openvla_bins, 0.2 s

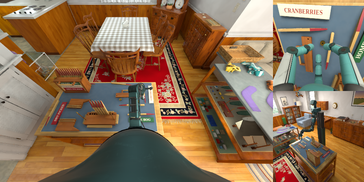R 31 40 847, 6 45 89, -45 81 -38, 32, tips 0 -24 152, 22 12 152, -21 12 152. Base. Camera 1679, 0 -59 -81

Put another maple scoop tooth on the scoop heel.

155 127 152 106 120 128 57 128 128 128 128 128 128 128 128 128 128 128 128
